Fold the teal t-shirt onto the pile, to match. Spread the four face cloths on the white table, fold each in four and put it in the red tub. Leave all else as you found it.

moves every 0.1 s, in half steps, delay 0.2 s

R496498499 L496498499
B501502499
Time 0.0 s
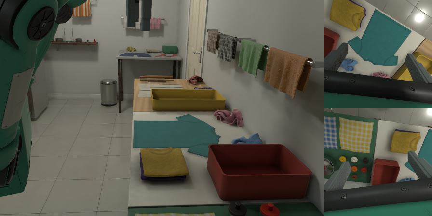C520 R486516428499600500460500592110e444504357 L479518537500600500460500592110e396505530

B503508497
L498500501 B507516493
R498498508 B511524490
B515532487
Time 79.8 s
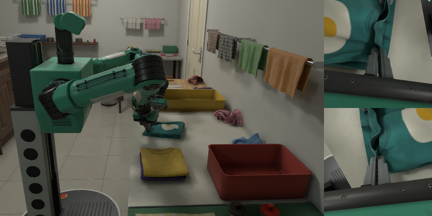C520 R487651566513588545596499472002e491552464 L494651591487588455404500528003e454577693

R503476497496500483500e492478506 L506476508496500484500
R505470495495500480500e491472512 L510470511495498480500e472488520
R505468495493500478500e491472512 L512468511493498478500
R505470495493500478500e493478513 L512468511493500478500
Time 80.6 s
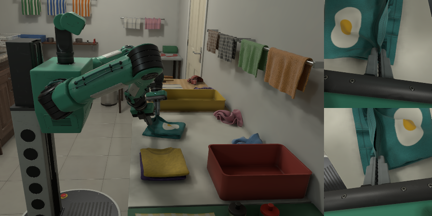C520 R490641564534585540593475473002e487543467 L498641595508586449407524526003e444575700

R499498498 L498498500
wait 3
L499498498
hold
hold
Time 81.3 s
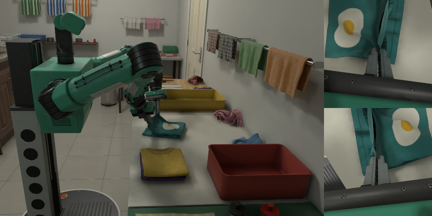C520 R490641564535585539593474474002e487543467 L498641595509585449407526526003e444575700

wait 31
R496504499498500493500 L496502499500500494500
R494508500497500489500 L494508500497500489500
R489514501494500482500 L491512502494500482500
R487516501493500478500 L491516502493500478500
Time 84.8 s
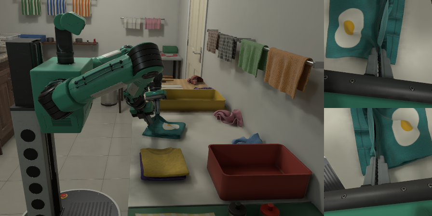C520 R490642564538584538592470474002e488544469 L497642595513585448408530526003e442575701

R487518503492500473500e520516559 L489518501492500473500
R487520503493500471500e522518568 L489520501491500471500
R487520503492500473500e519520573 L489518501492500473500
R487518501492500475500e515520570 L489516501494500476500
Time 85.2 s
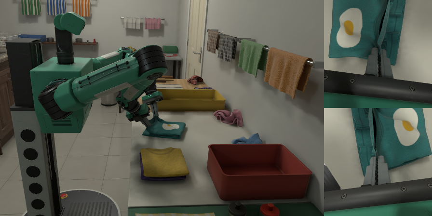C520 R487646565553578534585452476002e492547481 L496646596528578444415548524003e436580706

R490514499495500480500e510518558 L492514500495500480500
R492510500496500484500 L492510500496500484500
hold
L497500497499500498500
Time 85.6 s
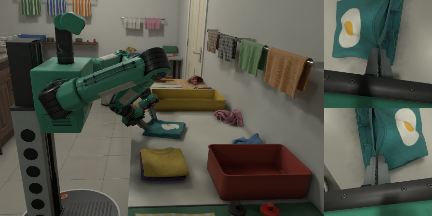C520 R486649566564570531577439479002e494551494 L494649597539570441423560522003e431585708

hold
hold
hold
hold
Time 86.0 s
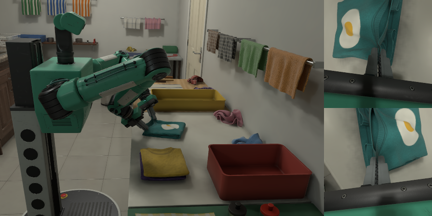C520 R485649566565570531576439479002e495551495 L494649596539570440424561521003e431586709

R499498498500500498519 L498498500500500500519
hold
hold
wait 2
L499498498
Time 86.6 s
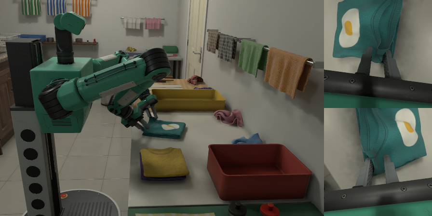C520 R485649566565569531576438479021e495551495 L494649597539570440424561521022e430586709

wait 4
L499498496
hold
hold
hold
R485500502 L485498502
R474498506501502502500 L472498505
R471496507502502507500 L471496507501502502500
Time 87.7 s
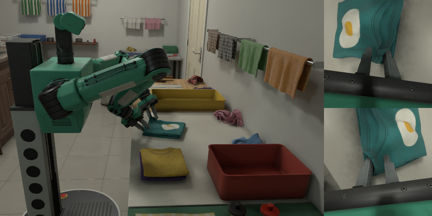C520 R485649566565569531576438479021e495551496 L494649596539570440424561521022e430586709

R478492505503500511500 L478492505504502509500
R488482499506500518500 L490482499508500518500e514470493
R497472497508500525500 L497472497510500525500e529454483
R501466496509500529500 L501468496509500529500e532456481
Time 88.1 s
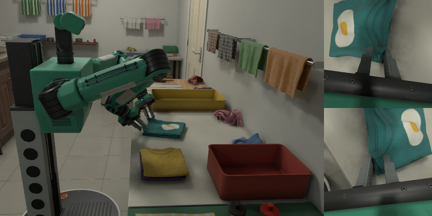C520 R480648567561573531579443478021e495551493 L489648598536572441421557523022e428583709

R503468497509500531500 L501470496509500531500
R507476498509500531500e480482423 L505478497509500531500
R514484495509500529500e483490430 L512484495509500529500
R522488493509500529500e482496432 L523488491509500529500
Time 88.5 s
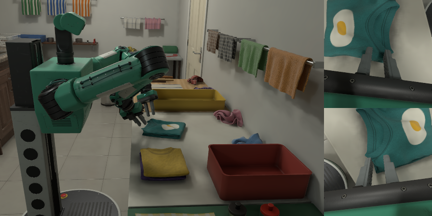C520 R481642567544582536589463474021e491546476 L489642598519582446411537526022e435575705

R530490489509500529500e482500433 L530490489509500529500
R534492488509500529500 L535492486509500529500
R536492489508498525500 L536494487508500527500
R532494489507500520500 L532496489507500520500
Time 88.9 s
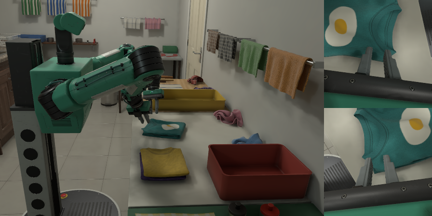C520 R486640565525587541595485472021e487545463 L495640596500587451405515527022e446572698

R525496492504500516500e496510476 L523496491505500514500
R512498495e499504489 L512498495502500507500
Re500502498
hold
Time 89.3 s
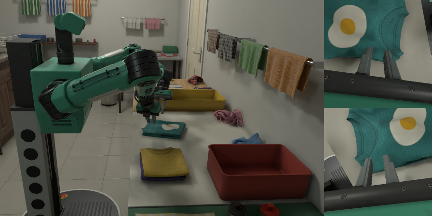C520 R493639564513588545596500473021e486547457 L501639594487588455404501528022e454571692

hold
L498498500
hold
R499502498502500500540 L499502498500500500540
R501508496 L501508496
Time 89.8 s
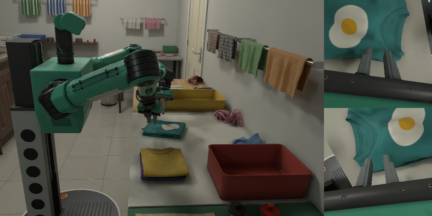C520 R493639564513588545596500473021e486547457 L501639594487588455404500528022e454571692

R503516495 L504514493
R504522493 L505520489
R504526493 L505526489500498500500
R501530494 L504530493
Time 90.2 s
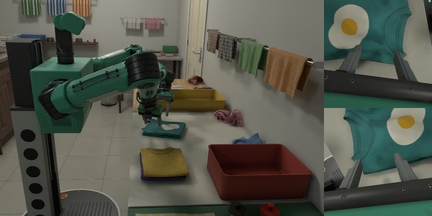C520 R494643563512588546596501473061e487550456 L502642593487588455404500528062e456573691

R500530498e512516509 L501530496
R498530500e512514511 L499528498
R498524500 L498526500
R498520500 L498520500
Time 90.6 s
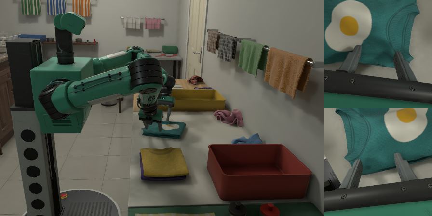C520 R494649562512588546596501473061e489553458 L503649592487588455404500527062e457575690

R498512500 L499512498
hold
hold
hold
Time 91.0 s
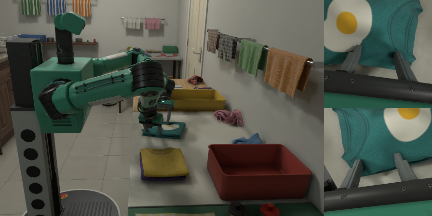C520 R494652562512588546596501473061e490555458 L503652592487588455404500527062e458577690

R498500500
R498502500 L499502498
R498504501 L497504497
R500504502 L497506495
R500504502 L497504495
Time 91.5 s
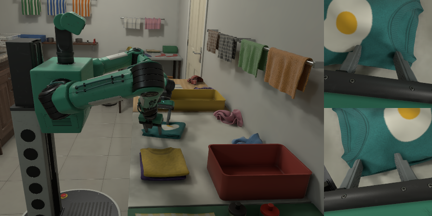C520 R494653562512588546596501473061e490556458 L503653592487588455404500527062e458577690

L497504497
L497504497
R500504502
L499504498
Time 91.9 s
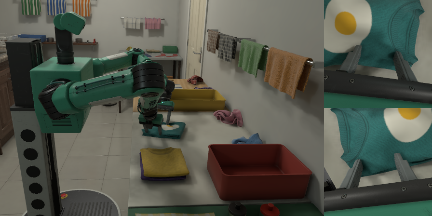C520 R494653562513588546596500473061e490556459 L502654591487588455404500527062e459578689

L499504498
R498504500
L497506497
R498504501
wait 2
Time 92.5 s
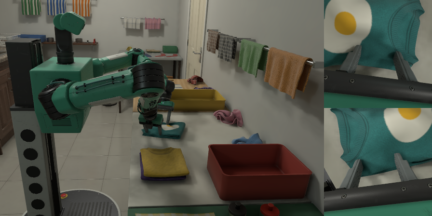C520 R494653563513588546596500472061e490556459 L502654591487588455404500527062e459578689

hold
R500504500500500500492 L499504498500500500492
R500506500
R498506501500500500492 L497506497500500500492
hold
R498506500500500502492 L499506498500500500492
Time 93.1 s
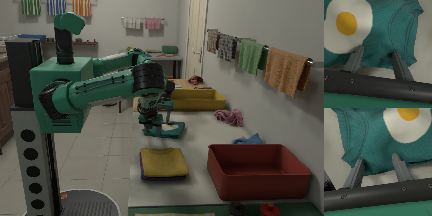C520 R495654563513588546596500472048e491557459 L502654591487588455404500527049e459578689

hold
R498506500500500500492 L498506500502500500492
hold
R498508500500500502492 L499506498500500500492
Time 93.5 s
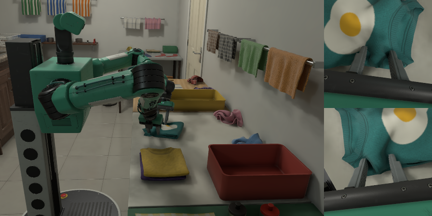C520 R494653563513588546596500472033e491557459 L502654591487588455404500527034e459578689

hold
R498506500498500501492 L498506500500500500492
hold
R500506500500500500492 L498508500502500500492
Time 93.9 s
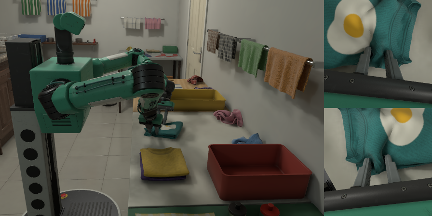C520 R494653563513588546596500472020e491557459 L502654591487588455404500527020e459578689

hold
R500508500500500500494 L498508500500500500494
hold
R498506500498500500496 L498508500502500500496
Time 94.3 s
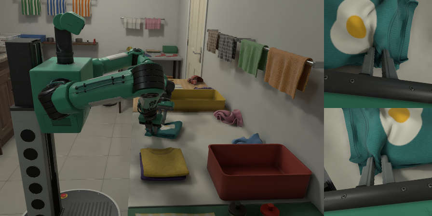C520 R494653563513588546596500472010e491557459 L502654590487588455404500527010e459578689

L498508500502500500500
R500506500498500500496 L498508500500500500496
hold
R498508500500500502500 L498506500
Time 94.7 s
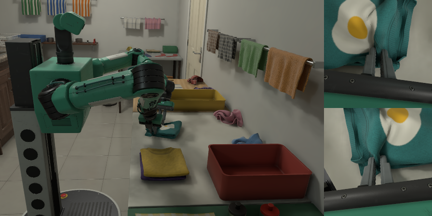C520 R494653563513588546596500473009e491557459 L502654590488588455404500527009e459578689

hold
L498508500
hold
L498508500502500500500
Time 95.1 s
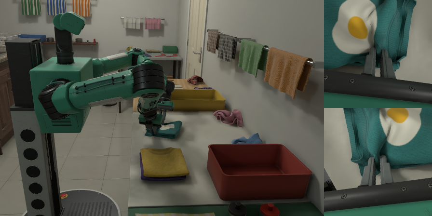C520 R494653563513588546596501473009e491557459 L502654590488588454404500527009e459578689

hold
hold
L498506500
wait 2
R502496499 L500496498
R507482496498500500500 L505484497
R512466495 L511468497
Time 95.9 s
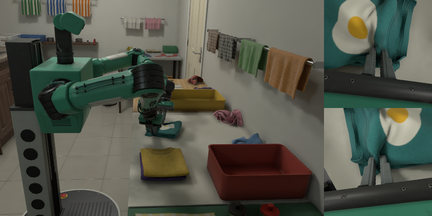C520 R494653563513588546596501473009e490557459 L502654590488588455404500527009e459578689

R514454495 L514452495
R516446494e480466489 L516444494500502500500
R518442492498500500500 L518442494
R518440492 L518440494
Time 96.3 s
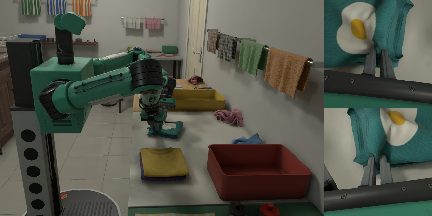C520 R497646562512588545596500473009e487551456 L505646590487588455404500527009e459575688

R518440494 L518440494e508476485
R518440492 L518440492e508472484
R518440492 L518440492
R518440492 L518440494
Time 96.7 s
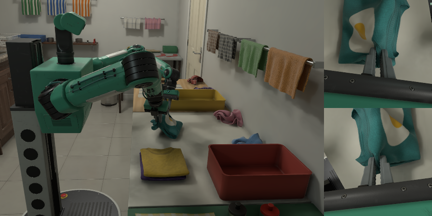C520 R502633561512589545596500473009e483546452 L510634589487588455404500528009e460569686

R520440493 L520442495
R518442494 L520442493
R518442494e488488491 L518442492
R518446494 L518444494
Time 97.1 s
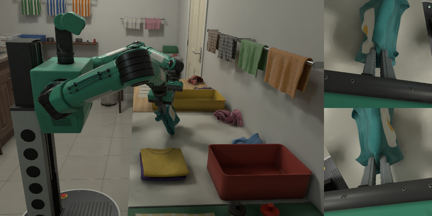C520 R506621559512589545596500473009e480544448 L514621588487588455404500528009e462565683

R516448494 L516448496
R514460495 L512460495e506480483
R509470496 L509470496
R504484499 L502484499
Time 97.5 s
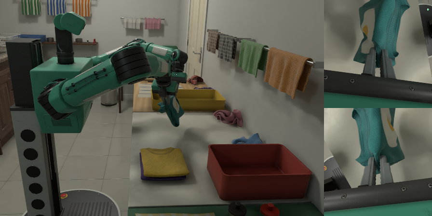C520 R510610558512589545596500473009e477542446 L518610586487588455404500528009e463560680

R500492500
L498498500
hold
hold
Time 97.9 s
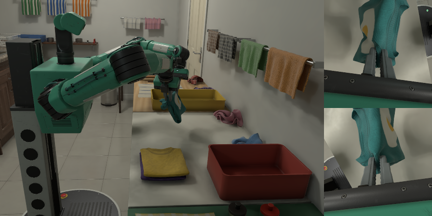C520 R511607558512589545596500473009e477542446 L519607586487588455404500528009e463559679

hold
hold
hold
hold
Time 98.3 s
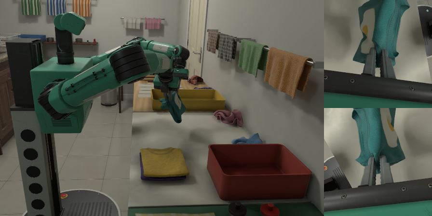C520 R511607558512589545596500473009e477542446 L520607586487588455404500528009e463559679

hold
hold
hold
hold
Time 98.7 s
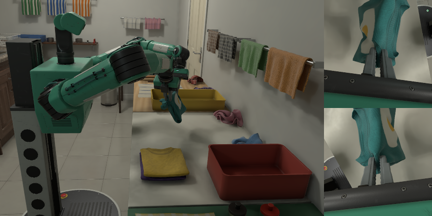C520 R511607558512589545596500473009e477542446 L519607586487588455404500528009e463559679

hold
B500500497
B501499487
B501498475
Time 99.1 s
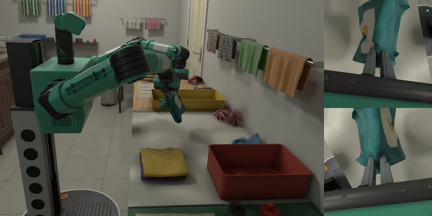C520 R511607558512589545596500473009e477542446 L520607586487588455404500528009e463559679

B502496462
L497498495502500500500 B502495451
B502495441
B502494434
